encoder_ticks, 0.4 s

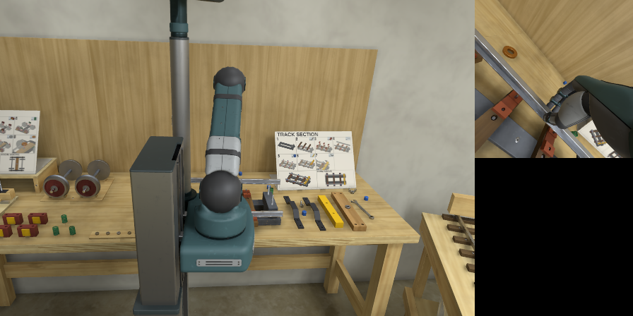R joints -85 38 107 -2 -10, 103 586 133, 11 0 -99, -5 100 0, 8, tips 15 35 125, 21 58 125, 4 57 125. Torso joints 704. Base. Camera 52 -802 781, 6 93 -37, 100 -4 4
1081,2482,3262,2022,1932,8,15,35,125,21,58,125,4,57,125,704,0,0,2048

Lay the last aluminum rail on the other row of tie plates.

1055,2503,3307,1946,1924,0,15,45,122,21,52,123,4,53,123,704,0,0,2048
